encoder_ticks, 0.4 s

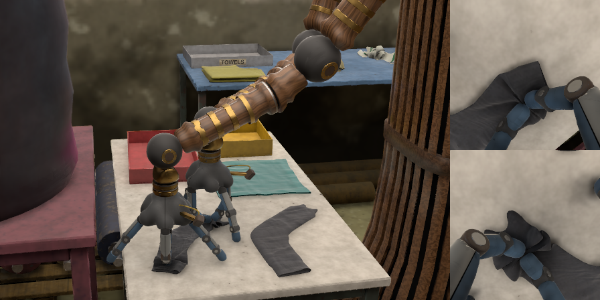R joints -19 13 -15 63 3 -76 5, 547 17 14, 0 0 -100, 89 46 0, 0, tips 0 -13 171, 118 0 176, 0 5 165, -125 0 173. L joints -26 29 49 46 -23 -68 -108, 682 207 14, 0 0 -100, 14 99 0, 0, tips 0 13 170, 133 0 168, 0 -5 165, -134 0 168. Torso joints 688. Base. Camera 815 1563 808, -18 -92 -35, -98 19 1
1837,2196,1883,2768,2084,1184,2101,0,0,-13,171,118,0,176,0,5,165,-125,0,173,1753,2382,2600,2570,1785,1275,822,0,0,13,170,133,0,168,0,-5,165,-134,0,168,688,0,0,2048

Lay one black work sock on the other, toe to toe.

1835,2209,1883,2751,2087,1190,2102,0,0,-2,170,115,0,177,0,-2,167,-127,0,173,1746,2381,2599,2570,1787,1274,829,0,0,-5,162,122,0,174,0,16,154,-129,0,171,688,0,0,2048
